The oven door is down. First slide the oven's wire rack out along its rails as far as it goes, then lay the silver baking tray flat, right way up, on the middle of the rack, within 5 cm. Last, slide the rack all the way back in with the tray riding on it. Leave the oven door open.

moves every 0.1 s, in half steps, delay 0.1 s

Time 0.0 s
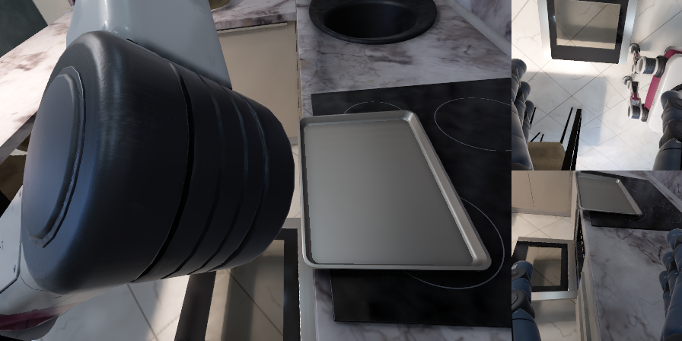C546 R489568207528532591594474480126t500425645i523574647m500574647r477574647e434557085 L457560346500600500492500400126t500576645i523426647m500426647r477426647e485522274

hold
R498492501e494482501 L497494499e470464485
R494472501501500497500e481448507 L494476501499500498500e420406465
R488450500500500496500e469418511 L488456500500500496500e377368460
R490442499e469410514 L489444502e368370468
R500450500e474418515 L498448501502500499500e390396481
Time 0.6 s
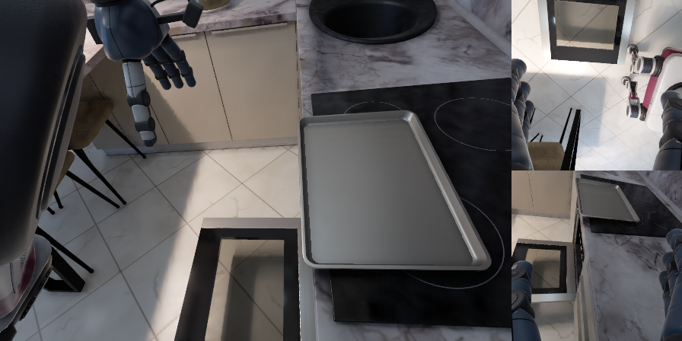C546 R487559207529531591594472480126t500425645i523574647m500574647r477574647e429543087 L455552346502600499492499400126t500576645i523426647m500426647r477426647e463499268

R507460500e480426516 L506456499e417420493
R506470499e484432516 L508466498501500502500e432432498
R506486499499500503500e490444515 L509480499e453448502
R509502499e497468511 L509496499501500502500e480476502
R509508499 Le497496499
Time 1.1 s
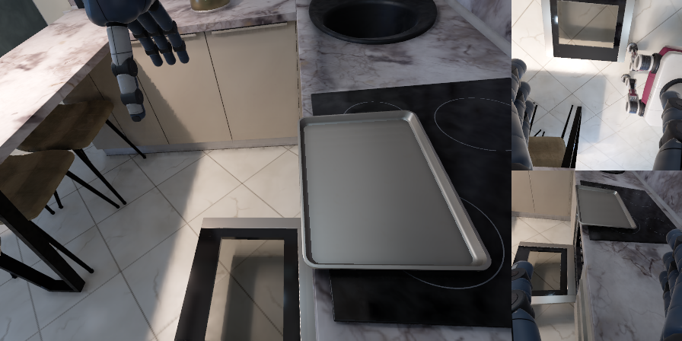C546 R488553207528531591594473480126t500425645i523574647m500574647r477574647e426528091 L457545346501600500492500400126t500576645i523426647m500426647r477426647e448484267

hold
hold
R494494501500500500500
L500500500
L504508502499502503500
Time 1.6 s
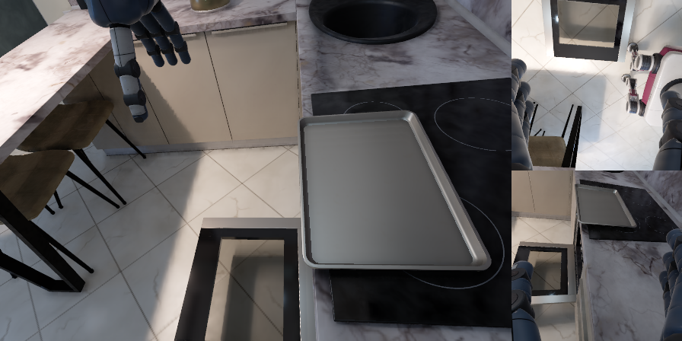C546 R489553207528532591594474480126t500425645i523574647m500574647r477574647e426528091 L457545346500600500492500400126t500576645i523426647m500426647r477426647e448484267

L507520512499508505500
L513542527499514510500
L522568538498522513500
L531596545497530515500e538516561
L534622550497538518500e542524577
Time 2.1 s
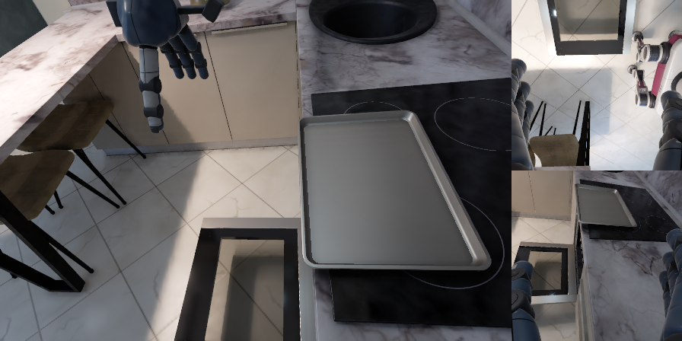C546 R489553207528532591594474480126t500425645i523574647m500574647r477574647e425527091 L461556352492600499480497402126t500576645i523426647m500426647r477426647e453486273

L535648552494546517500e548534590
L536672546489552513500e552548602
L533692534486554508500e548560611
L532706519485556502500e542570612
L531714501484556496500e530578619
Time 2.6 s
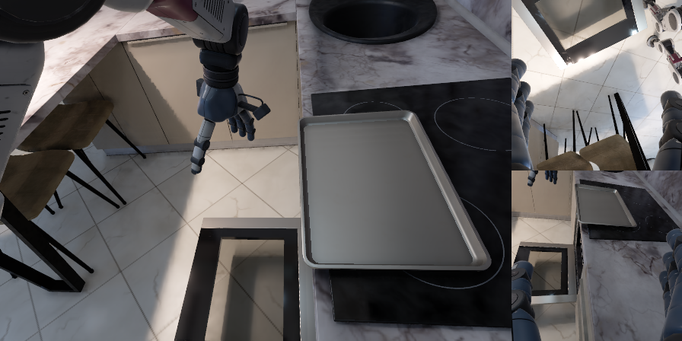C546 R489553207528532591594474480126t500425645i523574647m500574647r477574647e425527091 L469600363478597496441483421126t500576645i523426647m500426647r477426647e466497298

L529710486481552488500
L528698472483546478500
L530682464486540471500
L532658463491534468500
L533634469494526466500
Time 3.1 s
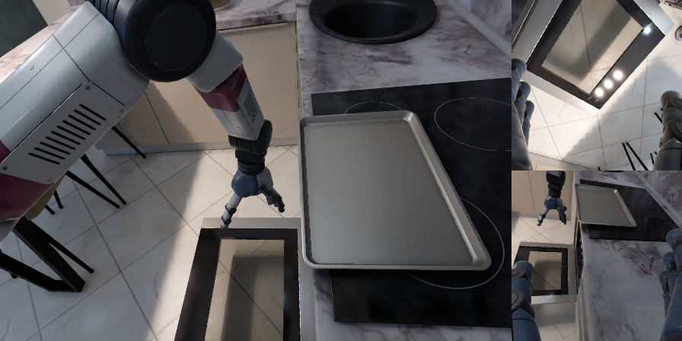C546 R489553207528532591594474480126t500425645i523574647m500574647r477574647e425527091 L478655357491599488410486458126t500576645i523426647m500426647r477426647e469525333

L534608478499518466500
L532584488503510468500
L531562498505506472500
L525544507507502475500
L519530512507500480500
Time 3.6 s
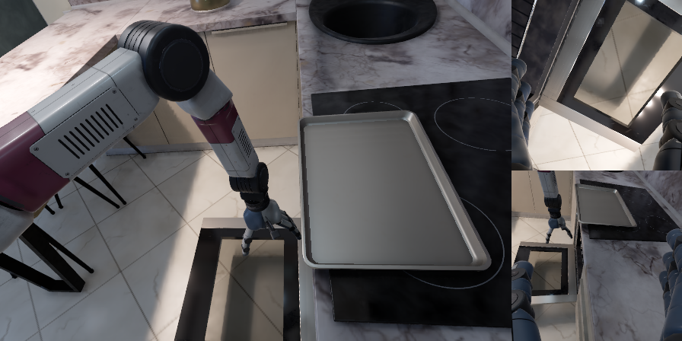C546 R489553207528532591594474480126t500425645i523574647m500574647r477574647e425527091 L486676354514599490406510467126t500576645i523426647m500426647r477426647e459542351

L513518511505498485500
L508508507
L502504503502500496500
hold
R500500500
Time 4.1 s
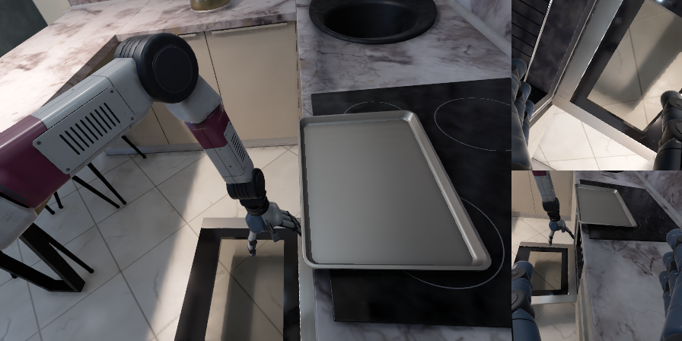C546 R489553207528532591594474480126t500425645i523574647m500574647r477574647e426527091 L488679356520598493407517467126t500576645i523426647m500426647r477426647e454545355

hold
Lt500499500i500501500m500501500r500501500
L507512496503506501500t500491500i500509500m500509500r500509500
L519530489509514499500t500488500i500512500m500512500r500512500
L532552479511522496500t500489500i500511500m500511500r500511500
L545568469515528489500t500491499i500511499m500511499r500511499
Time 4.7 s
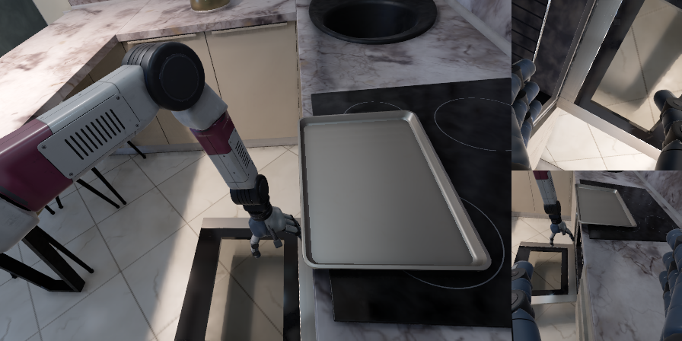C546 R489553207528532591594474480126t500425645i523574647m500574647r477574647e425527091 L491683354520598495405518474113t500567645i523436647m500436647r477436647e457548353

L555576463515530482500t500493500i500511500m500511500r500511500
L563572461513528474500t500494500i500511500m500511500r500511500
L565562465510524466500t500494500i500512500m500512500r500512500
L567548475509518456500t500493500i500512500m500512500r500512500e435606524
L559536487506512450500t500492500i500512500m500512500r500512500e424604521
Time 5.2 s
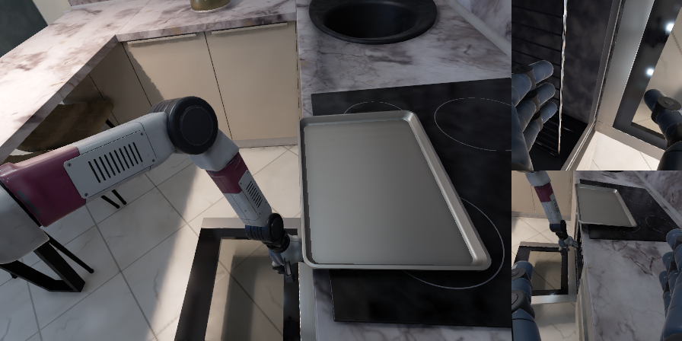C546 R489553207528532591594474480126t500425645i523574647m500574647r477574647e425527091 L506701345539592499408539500087t500557646i523452647m500452647r477452647e457571352

L546522496500508449500t500491499i500512500m500512500r500512500e418596515
L532512503497506451500t500490499i500512500m500512500r500512500e422584508
L513508506495506459500t500490500i500511500m500511500r500511500e437566502
L501508502495506471500t500489500i500505500m500505500r500505500e457546497
L499502498497504483500t500490500i500504500m500504500r500504500e477524497
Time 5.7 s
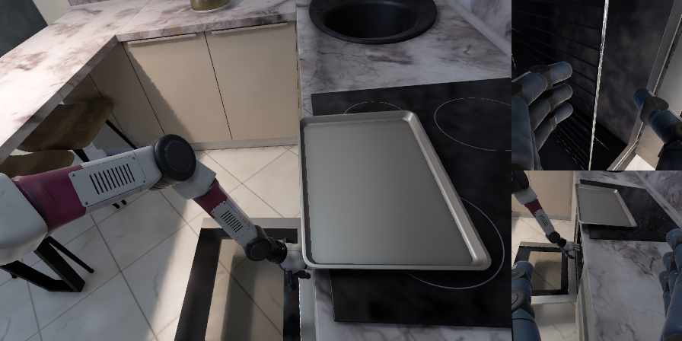C546 R489553207528532591594474480126t500425645i523574647m500574647r477574647e426528091 L516706344570571495429571505059t500545645i523469647m500469647r477469647e440594354

Lt500488500
Lt500492500i500501500m500501500r500501500
Lt500492499i500506499m500506499r500506499
Lt500497500i500502500m500502500r500502500
L512512500t500495500i500505500m500505500r500505500
